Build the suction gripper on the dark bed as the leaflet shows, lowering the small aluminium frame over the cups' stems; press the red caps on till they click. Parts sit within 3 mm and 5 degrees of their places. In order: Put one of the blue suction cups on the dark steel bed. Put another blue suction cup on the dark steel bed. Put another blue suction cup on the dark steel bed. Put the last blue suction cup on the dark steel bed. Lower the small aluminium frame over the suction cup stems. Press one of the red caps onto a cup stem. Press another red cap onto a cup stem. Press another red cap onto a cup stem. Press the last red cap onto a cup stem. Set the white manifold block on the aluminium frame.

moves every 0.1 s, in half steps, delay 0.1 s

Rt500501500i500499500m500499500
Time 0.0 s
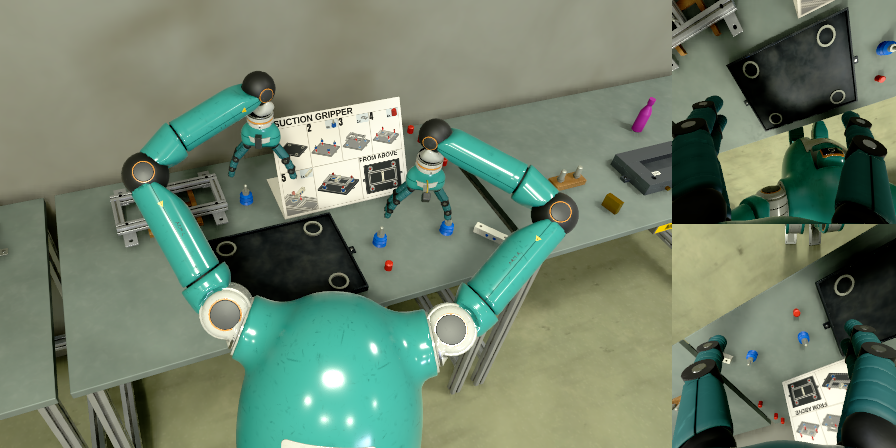C546 R564748498500600500400500507126t500425646i512574647m488574647e626707459 L468733514500600500600500493126t500575645i512426647m488426647e414701470

R505504506t500509500i500491500m500491500
R515512517502502499500t500512500i500488500m500488500
R530526537504502500500t500511500i500489500m500489500
R546538556507504501500t500508499i500490499m500490499
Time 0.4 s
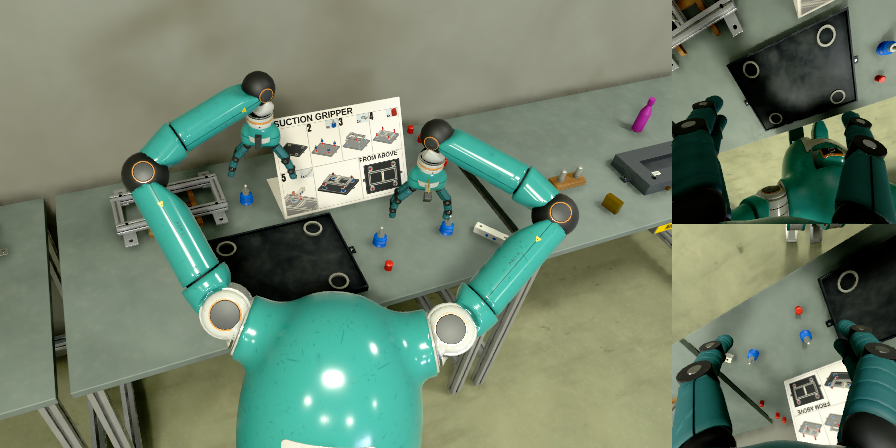C546 R568751502500600501400500508109t500436646i512562647m488562647e627709459 L468733514500600500600500493126t500575645i512426647m488426647e414701470

R557548571508504498500t500507500i500489500m500489500
R563554579508504498500t500506500i500489500m500489500
R564556581509506500500t500506500i500488500m500488500e513526505
R565554583511506499500t500507500i500489500m500489500e511522504
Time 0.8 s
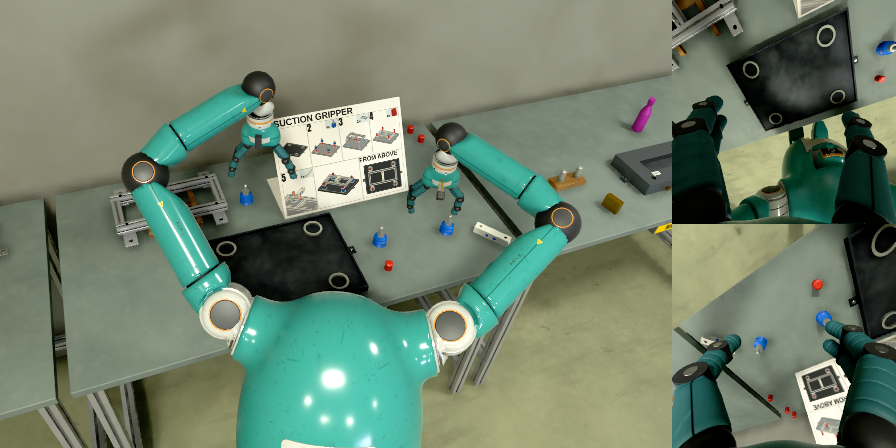C546 R581762519501600506401500511089t500444646i512550647m488550647e631716460 L468733514500600500600500493126t500575645i512426647m488426647e414701470

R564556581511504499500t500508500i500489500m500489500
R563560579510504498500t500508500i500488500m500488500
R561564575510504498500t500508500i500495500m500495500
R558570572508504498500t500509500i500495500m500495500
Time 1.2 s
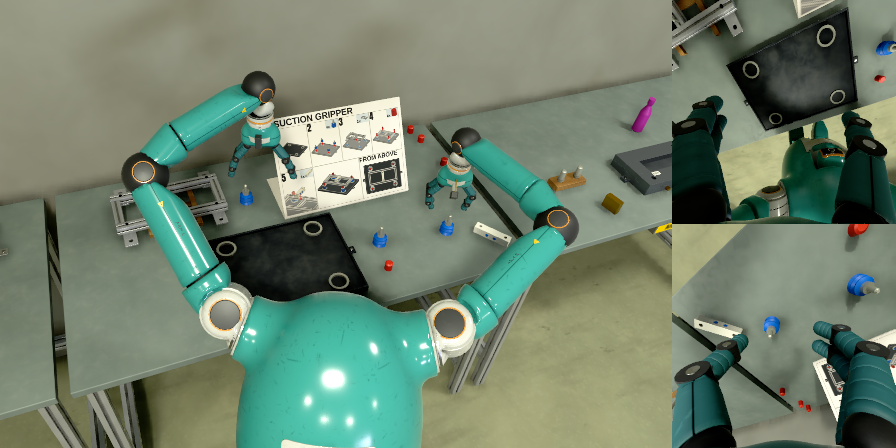C546 R596776536502599513401500515068t500453646i512537647m488537647e632723464 L468733514500600500600500493126t500575645i512426647m488426647e414701470

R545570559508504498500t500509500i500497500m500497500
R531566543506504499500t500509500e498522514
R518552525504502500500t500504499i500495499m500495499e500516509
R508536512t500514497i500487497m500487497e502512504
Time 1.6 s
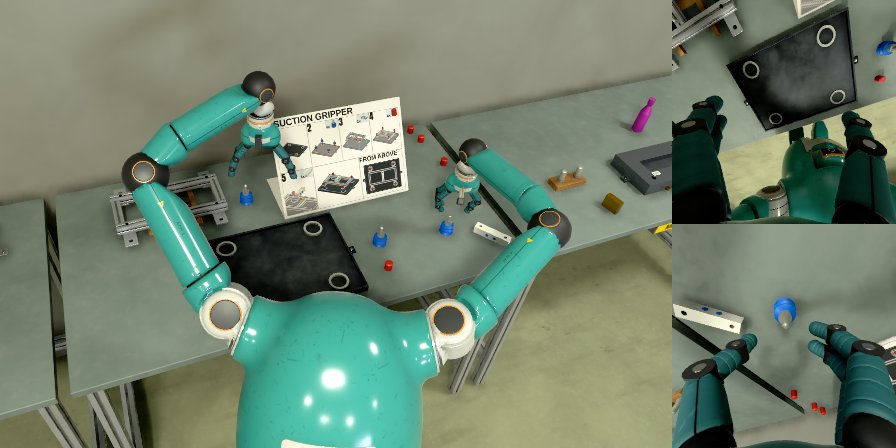C546 R603790546503599516401500517055t500463646i512534647m488534647e632728468 L468733514500600500600500494126t500575645i512426647m488426647e414701470

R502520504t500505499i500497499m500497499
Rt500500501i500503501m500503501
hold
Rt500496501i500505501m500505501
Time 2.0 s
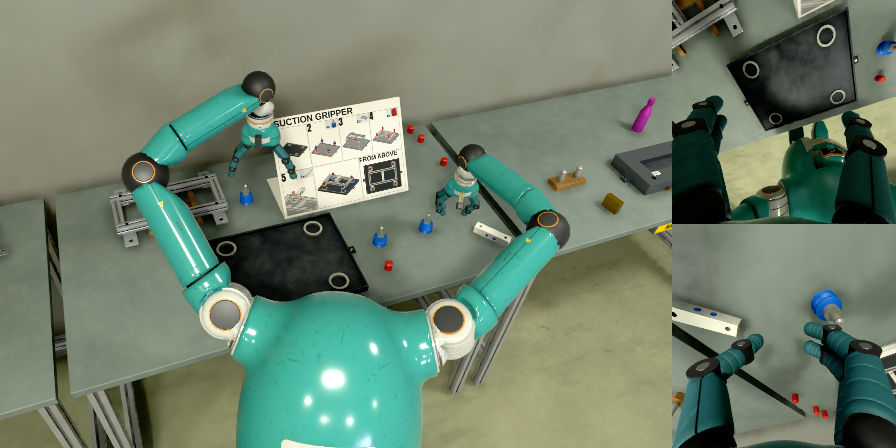C546 R604793546503599517401500517049t500466646i512532647m488532647e632729468 L468733514500600500600500493126t500575645i512426647m488426647e414701470

hold
R500500500
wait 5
R489500501
R477500502
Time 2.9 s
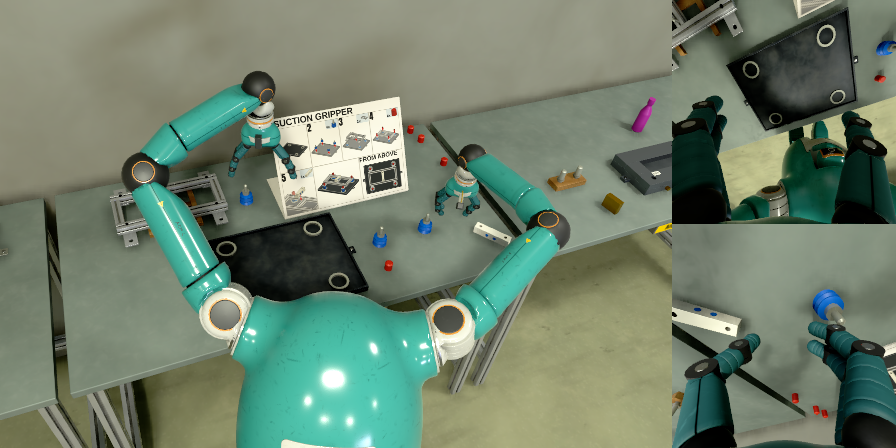C546 R603793546503599517401500517053t500464646i512534647m488534647e632729468 L468733514500600500600500493126t500575645i512426647m488426647e414701470

R458500504
R444502504
R442502503
R449500504
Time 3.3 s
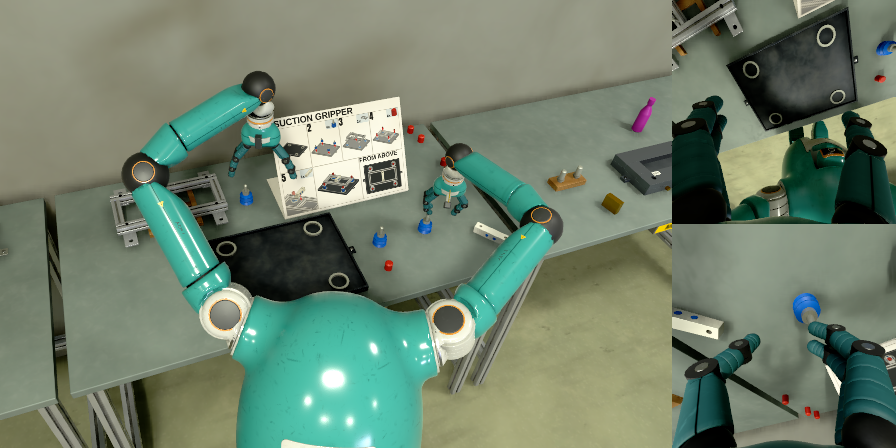C546 R592793547503599517401500517053t500464646i512534647m488534647e628729472 L468733514500600500600500493126t500575645i512426647m488426647e414701470

R466500503e482490513
R479500503e486490509
Re495500504
R497502499
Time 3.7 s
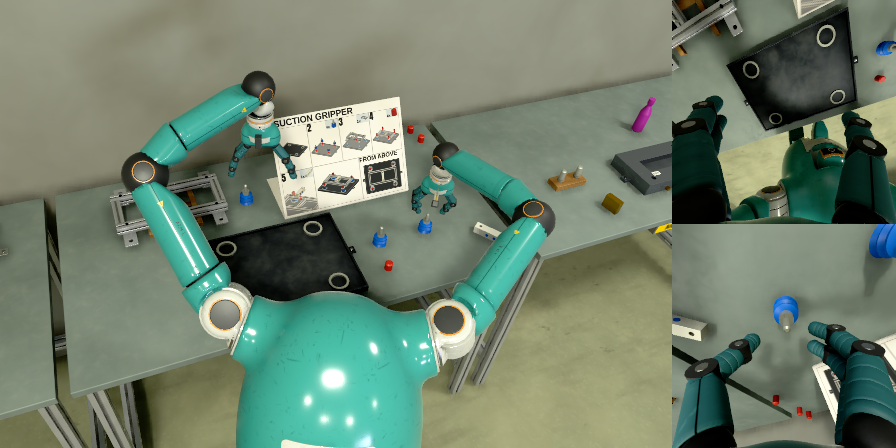C546 R586793548503598517401500517053t500464646i512534647m488534647e625728475 L468733514500600500600500493126t500575645i512426647m488426647e414701470

hold
hold
hold
R500510500
R500522500
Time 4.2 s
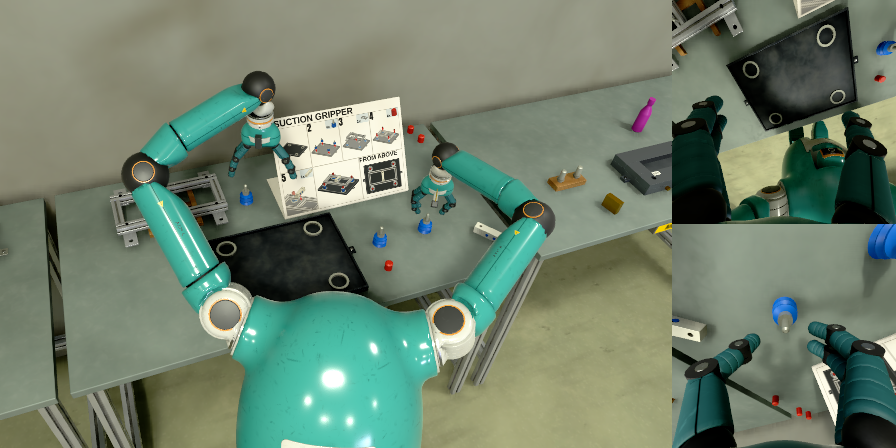C546 R586793548503598517401500517053t500464646i512534647m488534647e625728475 L468733514500600500600500493126t500575645i512426647m488426647e414701470

R500536500502500499500
R500544500t500504500i500496500m500496500
R500548500t500505500i500495500m500495500
R500544500t500505500i500495500m500495500
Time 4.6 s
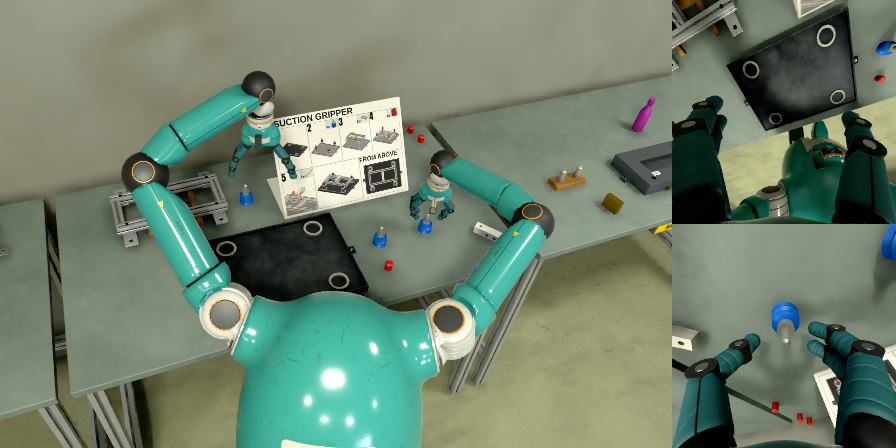C546 R587802547503598518401500517050t500466646i512533647m488533647e626732476 L468733514500600500600500493126t500575645i512426647m488426647e414701470

R500532500t500505500i500495500m500495500
R500520500t500506500i500495500m500495500e495500504
R500510500t500506500i500495500m500495500e498498501
Rt500506500i500495500m500495500
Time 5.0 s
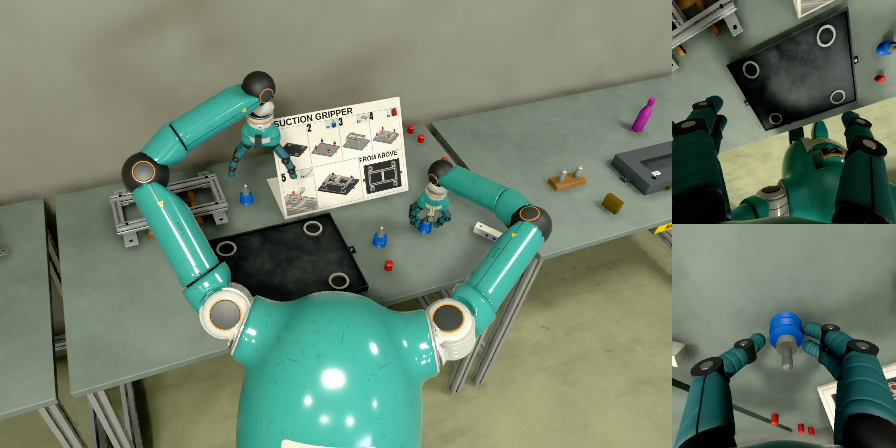C546 R586808547503598518401500517038t500472646i512527647m488527647e625733476 L468733514500600500600500494126t500575645i512426647m488426647e414701470

Rt500506500i500495500m500495500
Rt500501500i500499500m500499500
Rt500505498i500496499m500497499
Rt500508497i500494498m500494498
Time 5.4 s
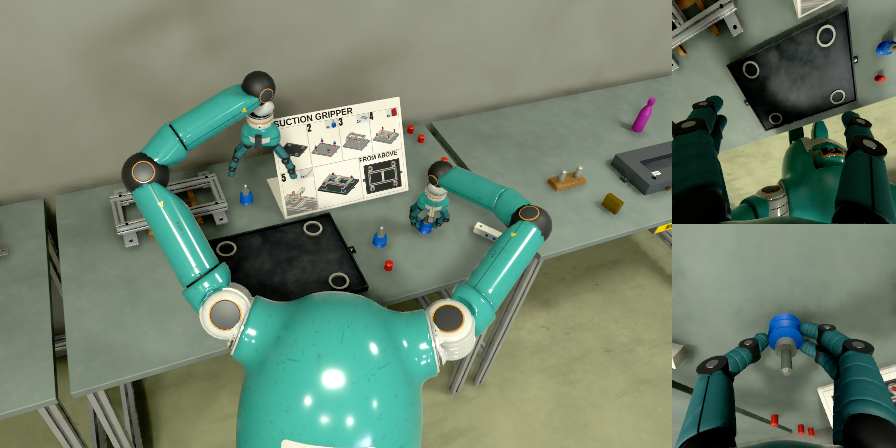C546 R586808547503598518401500517034t500475646i512526647m488525647e625733476 L468733514500600500600500493126t500575645i512426647m488426647e414701470

Rt500511496i500491497m500492497
hold
Rt500511497m500492498
hold
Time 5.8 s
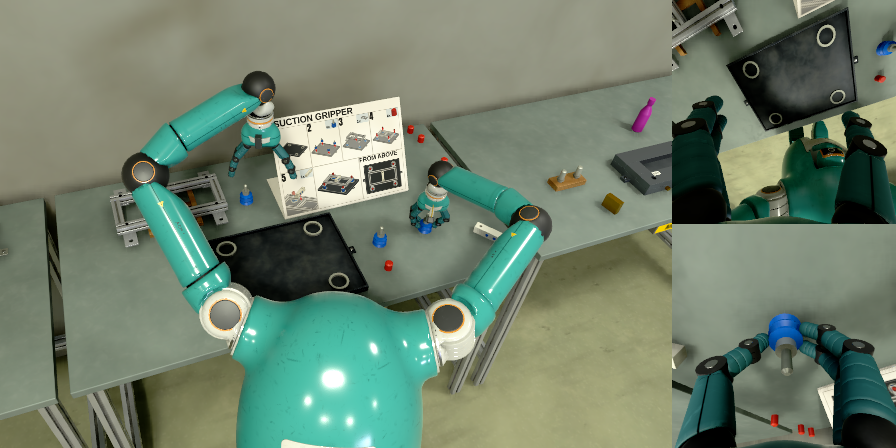C546 R587808547503598518401500517032t500476645i512525647m488524646e625733476 L468733514500600500600500493126t500575645i512426647m488426647e414701470

R500498500
R500484500
R497464497
R489436490
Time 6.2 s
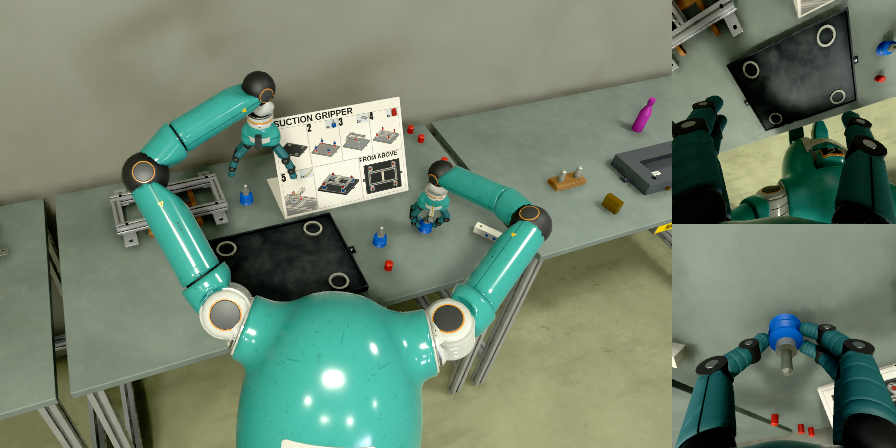C546 R587806547503598518401500517032t500476645i512525647m488524646e626732476 L468733514500600500600500493126t500575645i512426647m488426647e414701470

R475414479
R454412462e491452486
R438424447
R423446434
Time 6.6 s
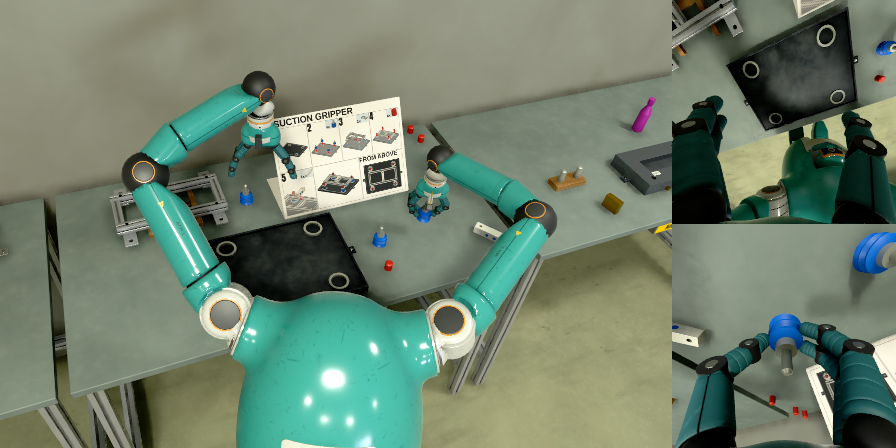C546 R579788541503598518401500517032t500476645i512525647m488524646e624723472 L468733514500600500600500493126t500575645i512426647m488426647e414701470

R414468428
R408484426497500499500
R407496424e465474514
R408500426e458472515
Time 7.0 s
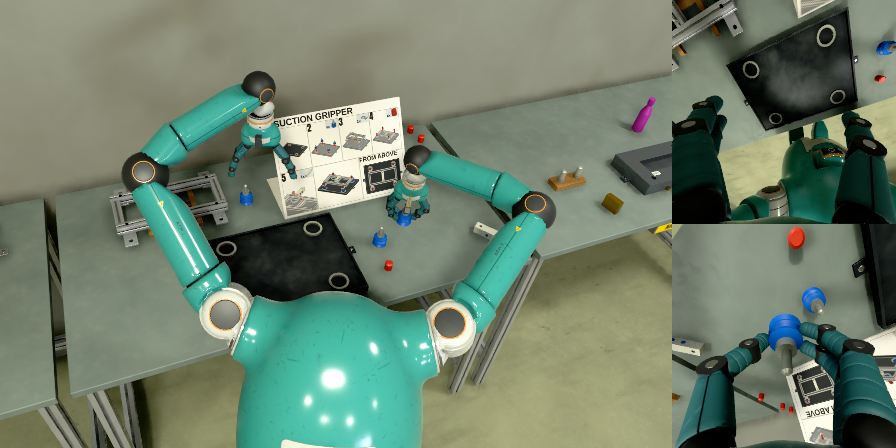C546 R560781525504598518401501517032t500476645i512525647m488524646e619717474 L468733514500600500600500493126t500575645i512426647m488426647e414701470

R409500423
R409502423
R408506426
R409514427
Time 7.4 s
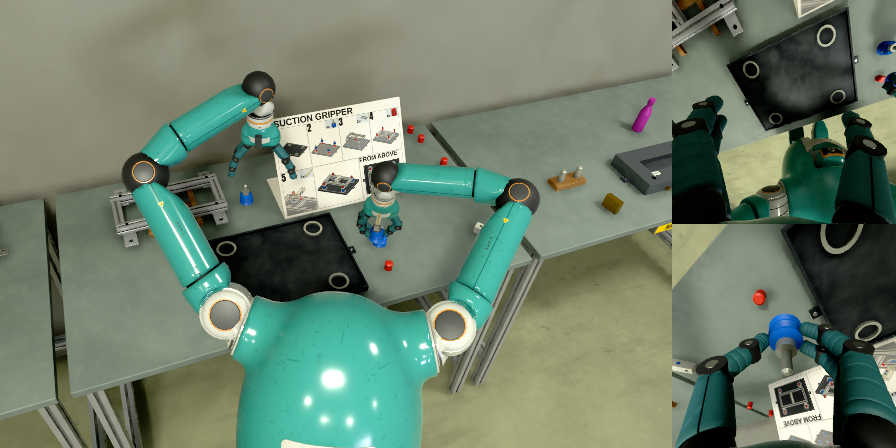C546 R539782508504598518401501517032t500476645i512525647m488524646e607712479 L468733514500600500600500493126t500575645i512426647m488426647e414701470

R414524429e422482523
R432534443
R452542458
R474538477
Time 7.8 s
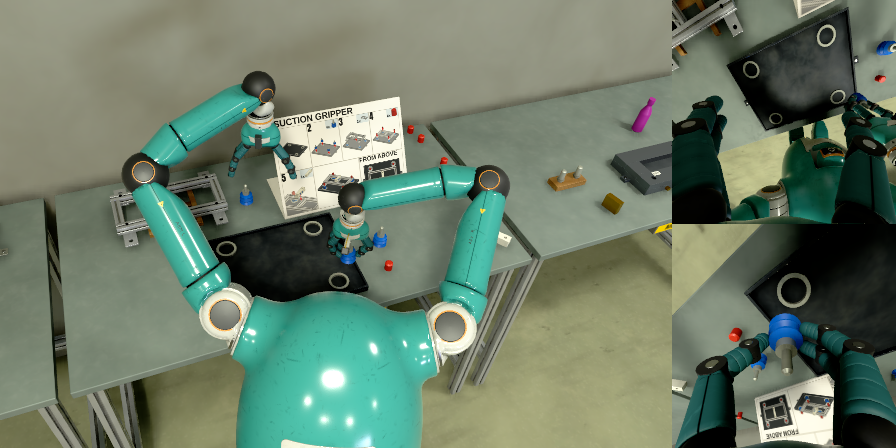C546 R522788494504598518401501517032t500476645i512525647m488524646e591711484 L468733514500600500600500493126t500575645i512426647m488426647e414701470

R490528492
R497514499
R500504500
hold
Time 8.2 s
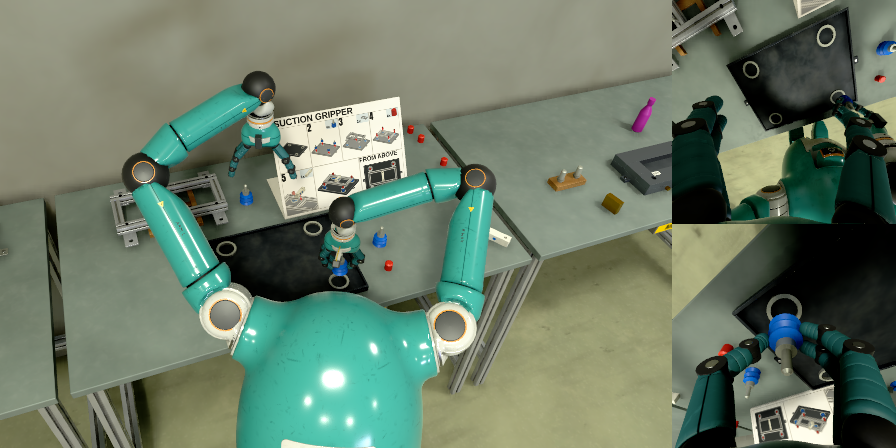C546 R520793492503598517401500517032t500476645i512525647m488524646e589712485 L468733514500600500600500493126t500575645i512426647m488426647e414701470

hold
hold
R500516500
R501532497503502501500
R501536497
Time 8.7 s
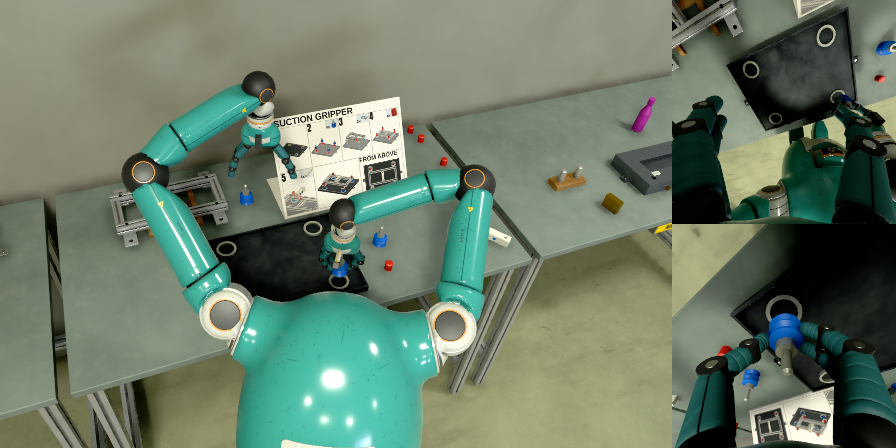C546 R520796492503598518402500517032t500476645i512525647m488524646e589714486 L468733514500600500600500493126t500575645i512426647m488426647e414701470

R501534497501500502500
R501530497e496508506
R502524499
R500518500
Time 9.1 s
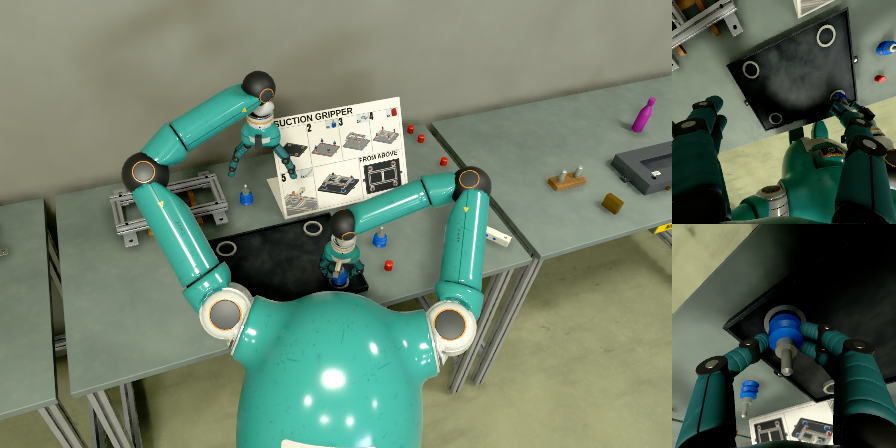C546 R520803492502598518402499517032t500476645i512525647m488524646e588716488 L468733514500600500600500493126t500575645i512426647m488426647e414701470

R500516500
R498508501
R500504500
hold
hold
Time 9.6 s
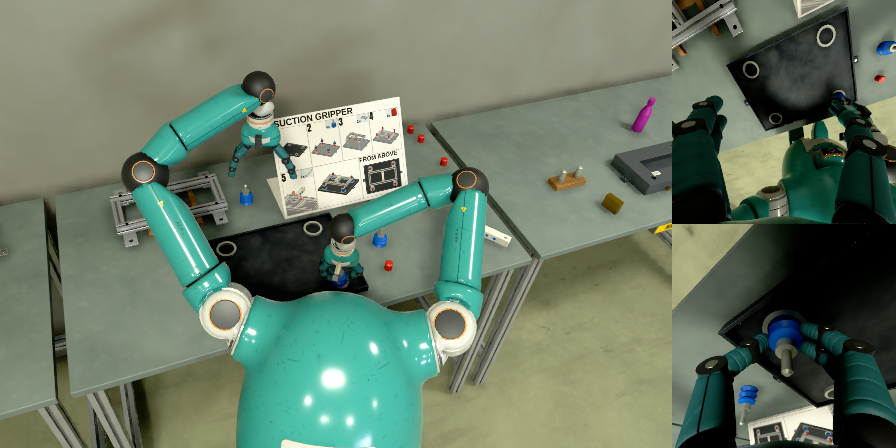C546 R520805492502598518402499517032t500476645i512525646m488524646e587717489 L468733514500600500600500493126t500575645i512426647m488426647e414701470

R500502500t500505498i500496499m500496499
Rt500499500i500499500m500499500
Rt500498500i500501500m500502500
Rt500498500i500503500m500503500
Rt500497500i500504500m500504500
Rt500492500i500509500m500508500
Rt500491500i500507500
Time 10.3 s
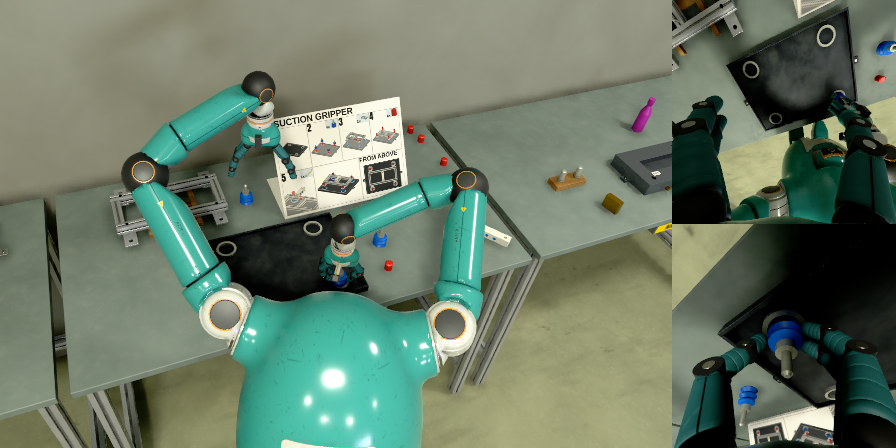C546 R520805492502598518402499517041t500471646i512529647m488529647e587718489 L468733514500600500600500493126t500575645i512426647m488426647e414701470

hold
Rm500503500
Rt500499500
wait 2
R500484500
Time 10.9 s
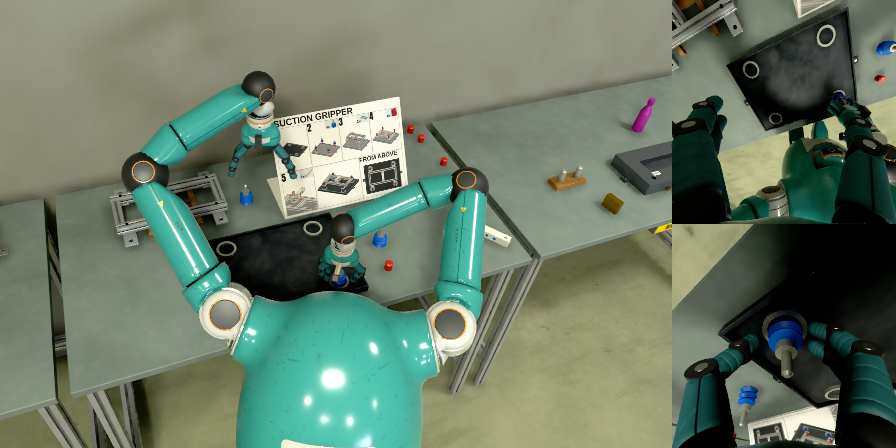C546 R520805492502598518402499517053t500464645i512534646m488534647e587718489 L468733514500600500600500493126t500575645i512426647m488426647e414701470

R500464500
R500434500
R499414498
R499412498e514456469
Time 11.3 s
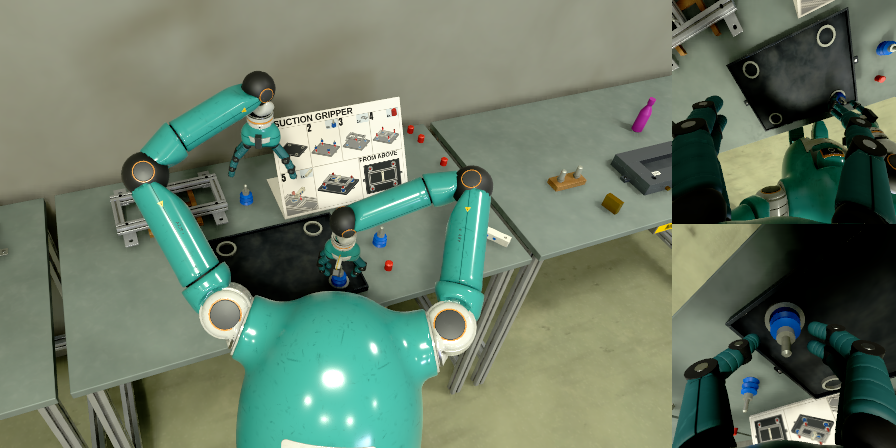C546 R520794492502598518402499518053t500464645i512534646m488534647e590712485 L468733514500600500600500493126t500575645i512426647m488426647e414701470

R501424497
R500446500
R500468500
hold
